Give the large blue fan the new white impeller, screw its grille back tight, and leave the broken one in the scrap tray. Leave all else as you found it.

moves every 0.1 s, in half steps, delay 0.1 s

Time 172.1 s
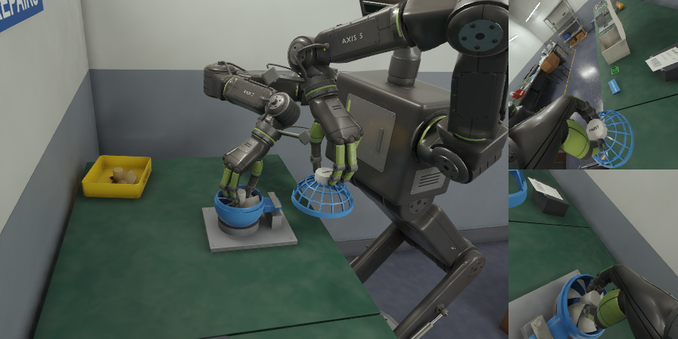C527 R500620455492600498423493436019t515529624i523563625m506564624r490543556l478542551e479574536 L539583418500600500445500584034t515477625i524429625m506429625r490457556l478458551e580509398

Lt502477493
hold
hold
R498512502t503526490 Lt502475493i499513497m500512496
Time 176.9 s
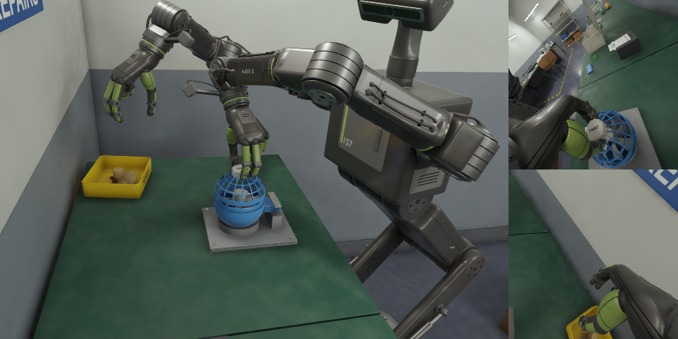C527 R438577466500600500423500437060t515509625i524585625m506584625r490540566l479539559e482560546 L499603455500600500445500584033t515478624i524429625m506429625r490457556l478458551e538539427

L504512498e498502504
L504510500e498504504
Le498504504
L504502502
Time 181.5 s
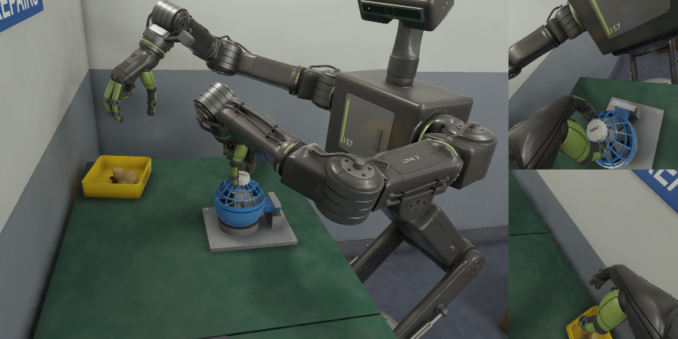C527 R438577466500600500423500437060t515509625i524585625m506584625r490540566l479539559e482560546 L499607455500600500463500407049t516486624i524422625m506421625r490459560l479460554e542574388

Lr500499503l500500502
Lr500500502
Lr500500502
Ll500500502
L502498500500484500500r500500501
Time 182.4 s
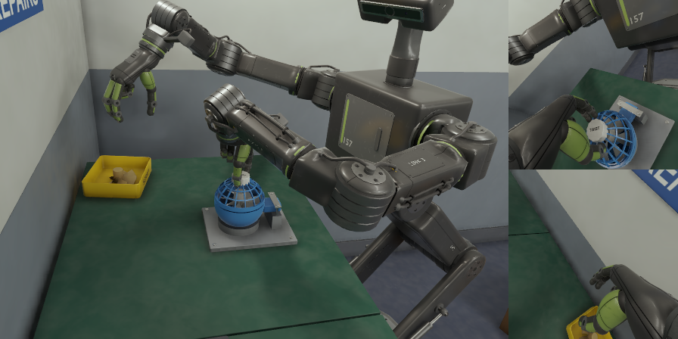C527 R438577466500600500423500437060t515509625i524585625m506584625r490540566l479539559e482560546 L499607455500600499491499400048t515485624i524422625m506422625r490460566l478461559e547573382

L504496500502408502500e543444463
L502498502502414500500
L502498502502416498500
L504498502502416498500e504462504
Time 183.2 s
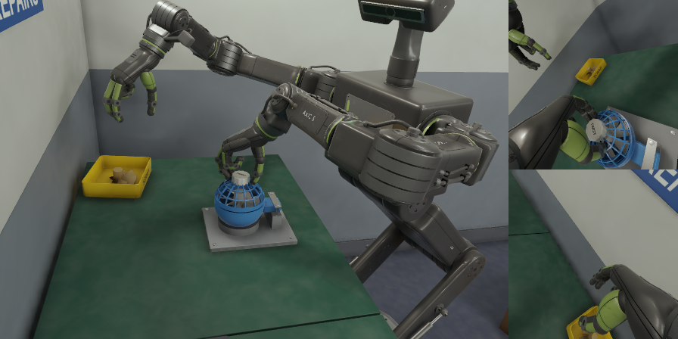C527 R438577466500600500423500437060t515509625i524585625m506584625r490540566l479539559e482560546 L499607455500600500595500469048t515485624i524422625m506422625r490460566l479461560e554556377

L500498500500394500500
L500498500500392500500e448474589
L502498500500392498500e456466597
L504498500500392498500e466464597
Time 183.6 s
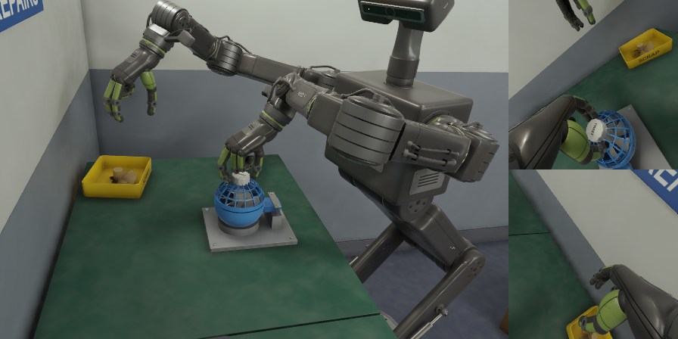C527 R438577466500600500423500437060t515509625i524585625m506584625r490540566l479539559e482560546 L498607455500600501589500545048t515485624i524422625m506422625r490460566l479461560e544550393

L504498500500390500500
L504498500500392500500e474496581
L502500498500392498500
L502498498500392498500e483508562
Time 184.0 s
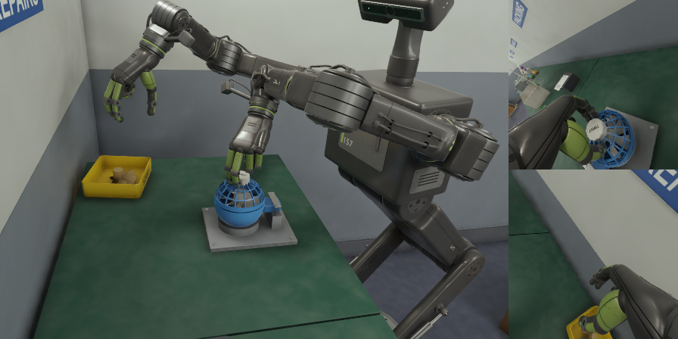C527 R438577466500600500423500437060t515509625i524585625m506584625r490540566l479539559e482560546 L499607455499600500529500596048t515485624i524422625m506422625r490460566l479461560e537545411

L504500500500398498500t500498500i500501500e491498554
L504496500500416500500t501489499i499505499m500505499r500500499l500499499e501476550
L504498500500438500500t500498500i500501500m500501500r499500500e515452554
L502496500500468502500t501487498i499507499m500507499r500500499l500500498e515460540
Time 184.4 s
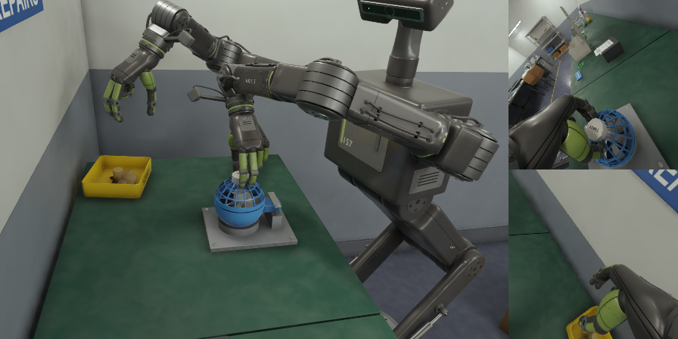C527 R438577466500600500423500437060t515509625i524585625m506584625r490540566l479539559e482560546 L499607455500600500457500590044t515482624i524424625m506423625r490460566l479461560e536544423

Lt500503501i500499501m500499501r500500501l500500501
Lt500503501
Lt500492499i500504499m500504499l500500501
Lt502472492i499514497m500513496r500500497l500500498
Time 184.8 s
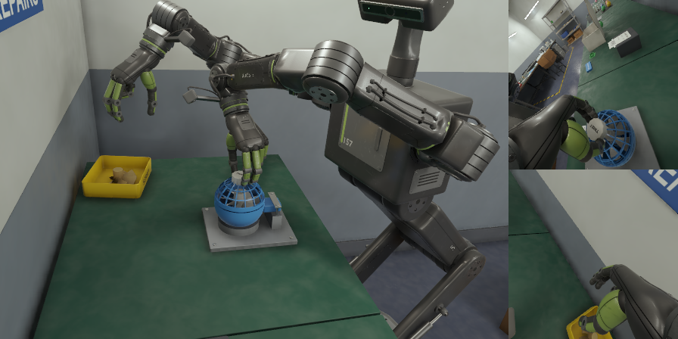C527 R438577466500600500423500437060t515509625i524585625m506584625r490540566l479539559e482560546 L498606455499600500444500583040t515480624i523425626m506425625r490460566l479461560e538539428

L504498500500500500500t504457482i498523493m499521492l501500497
Lt505457481i498522494m499521492
L504498498500508500500i498523493m499521492r500500497l501499497
L506500498500532500500m500521492r500500497e496512482
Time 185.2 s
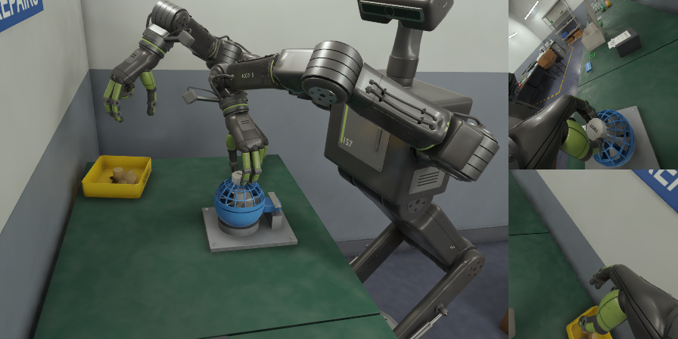C527 R438577466500600500423500437060t515509625i524585625m506584625r490540566l479539559e482560546 L498606455500600500444500583033t515475624i524428625m506428624r490460563l479461557e538539428

L506500498500560500500l500500498e491528460
L504502496500584500500r500500497l500500498e489540442
L502502496500600500500t503460483i497521494m499520493l500500498e499524440
L502500498500606500500t503462484i497520495m499519494r500499497l500499498
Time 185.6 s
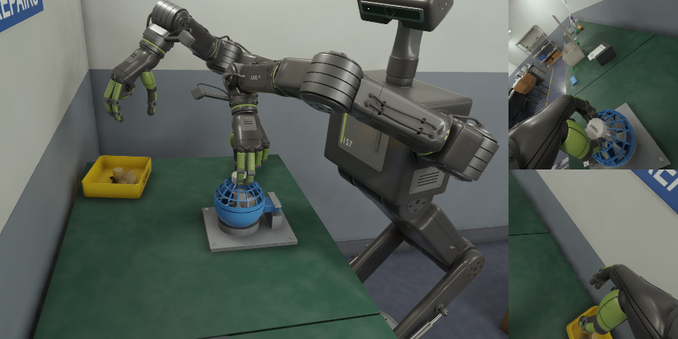C527 R438577466500600500423500437060t515509625i524585625m506584625r490540566l479539559e482560546 L499607455500600500482500598032t516476624i525428625m507429624r490460560l479460555e536543420

L502502498500608500500t503463485i497519495m499518494l500499498
L502502498500608500500t503465486i498518495m500517494
L502502498500608500500t502467488i498517496m500515495r499499499l500499498
L502502498500610500500t502468489i498516496r499499499e532530405
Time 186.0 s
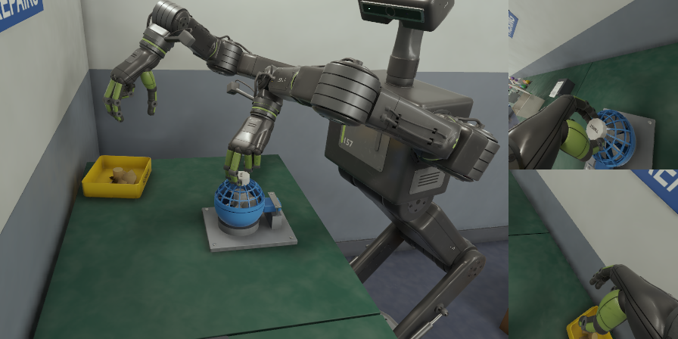C527 R438577466500600500423500437060t515509625i524585625m506584625r490540566l479539559e482560546 L499607455500600500558500582033t516476624i524428625m506429625r490459557l479459552e541542406

L500502498500610502500t502469489
L502502500502608502500t502470489m499514495r500499499
L502500500502604500500i498515496
L502500500500602500500t502468489i498516496m500515495r500499499e543538433
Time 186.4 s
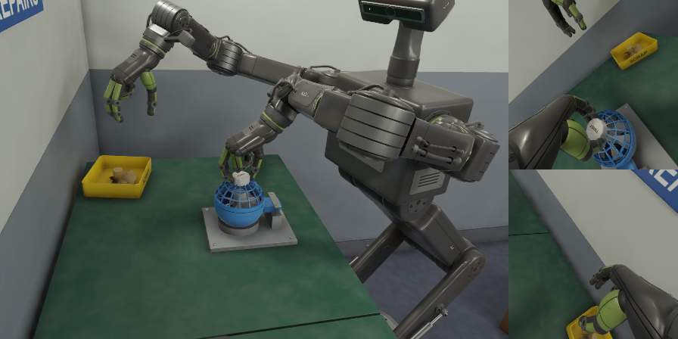C527 R438577466500600500423500437060t515509625i524585625m506584625r490540566l479539559e482560546 L499607455500600500599500515033t515476624i524428625m506429625r490458556l478458551e549549386

L502500500500596502500t503465487i498518495m500517494
L502500500502590502500t503464486
L502500500502586500500
L500500500500584500500
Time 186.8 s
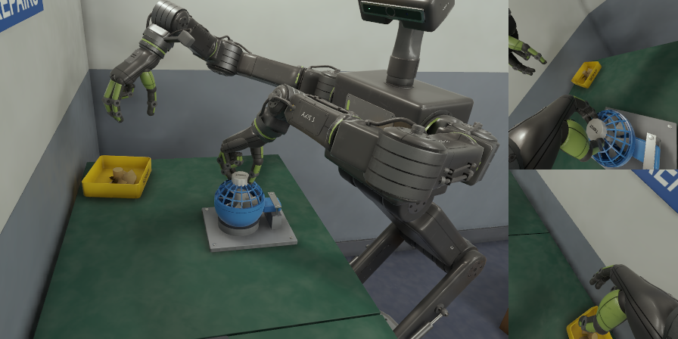C527 R438577466500600500423500437060t515509625i524585625m506584625r490540566l479539559e482560546 L499607454500600500584500445033t515476624i523428625m506429625r490457556l478458551e556557374

L500500500500584502500
L502500500500586502500
L502500502500594500500
L502500502500602500500
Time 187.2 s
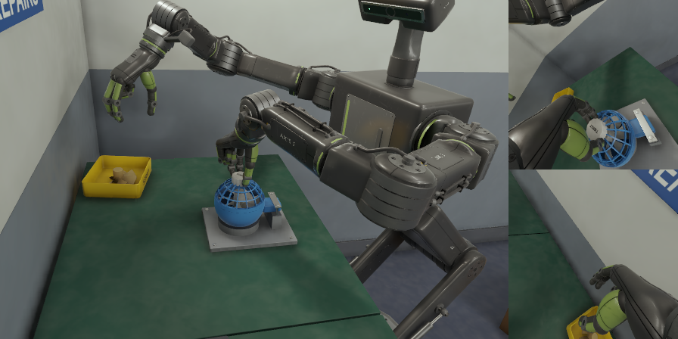C527 R438577466500600500423500437060t515509625i524585625m506584625r490540566l479539559e482560546 L499607454500600500536500407033t515476624i523428625m506429625r490457556l478458551e554567375

L502500502500586502500
L504500502500562502500
L506500500500544500500t496465486m500514494
L508498500498528500500t497470490i499516496m500511496
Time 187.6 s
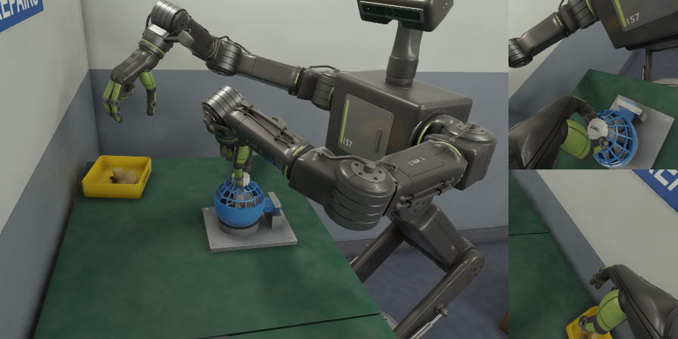C527 R438577466500600500423500437060t515509625i524585625m506584625r490540566l479539559e482560546 L498607455499600501476501403032t521477624i523428625m505431625r490457556l478458551e545574384

L508498500498516500500t496487497i500507499m501505498
Lt499501500i500499500m501499500
Lt498503500i500497500m501496500
L506500498t498504500i500495500m501495500
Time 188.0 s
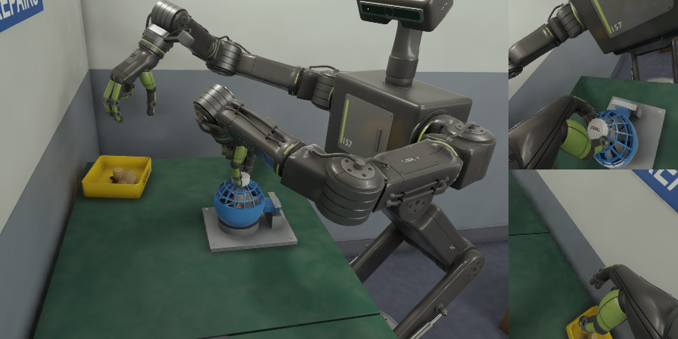C527 R438577466500600500423500437060t515509625i524585625m506584625r490540566l479539559e482560546 L498607455500600501464501407033t524478624i523428625m505431625r490457556l478458551e543574387

Lt496507500i500493500m501492500r500501504l500501503
Lt494507500i501497500
L502498498t494504500m500496500r500502507l501502506
Lt496500500l500501503
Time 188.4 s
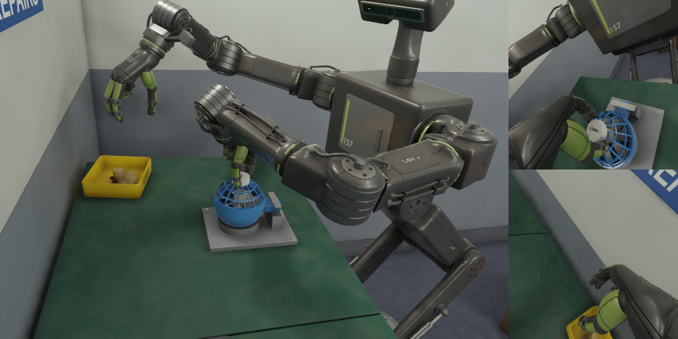C527 R438577466500600500423500437060t515509625i524585625m506584625r490540566l479539559e482560546 L499608455500600500463500407047t519485624i523422625m506423625r490458559l478459553e543574388

Lr500500504
Lr500500502l500500502
Lr500500502
Lr500500502
Lt499504500i500496500m501496500r500500502l500500502
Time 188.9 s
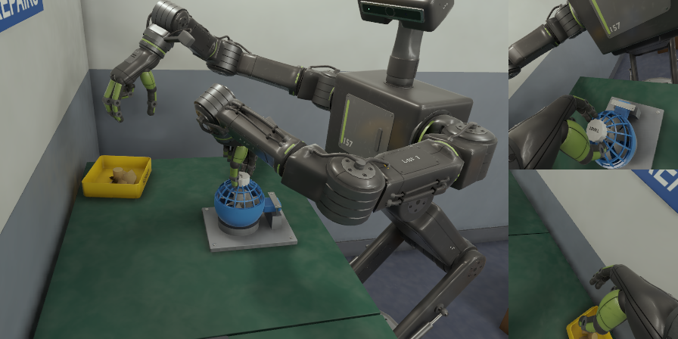C527 R438577466500600500423500437060t515509625i524585625m506584625r490540566l479539559e482560546 L499607455500600500463500407048t516485624i524422625m506422625r490459565l478460557e543574387

L502486500t499516500i500484500m501484500
L502470498i500484500
L504444496500492500500m500489500l501500501e502464498
L508420492500480500500e512452488
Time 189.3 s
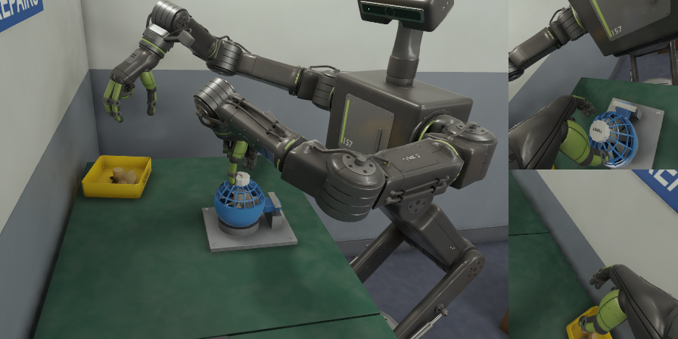C527 R438577466500600500423500437060t515509625i524585625m506584625r490540566l479539559e482560546 L499603454500600500464500407076t515498625i524408626m507408625r490459566l478460559e542573388

L517416472500474500500e527454471
L529432453500472500500
L535452433500472500500
L542482421500474498500
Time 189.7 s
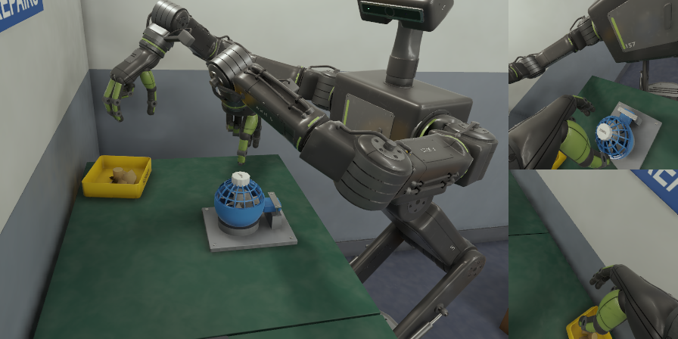C527 R438577466500600500423500437060t515509625i524585625m506584625r490540566l479539559e482560546 L502587447499600500483500402080t514501624i524406625m506406625r490459566l479460560e548563381

L535496433502476498500
L525500455500480500500e549498459
L514498478500488500500e528494479
Le508498494
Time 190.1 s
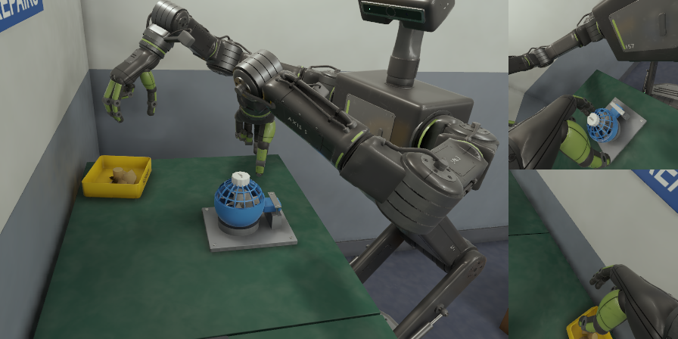C527 R438577466500600500423500437060t515509625i524585625m506584625r490540566l479539559e482560546 L509586434500600500499500400080t515501624i524406625m506406625r490459566l479460560e560564370

hold
hold
hold
hold
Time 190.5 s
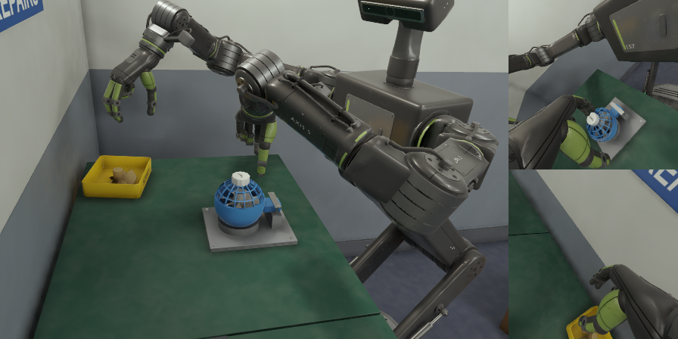C527 R438577466500600500423500437060t515509625i524585625m506584625r490540566l479539559e482560546 L509586434500600501500501400080t515501624i524406625m506406625r490459566l479460560e562563369

hold
hold
hold
hold
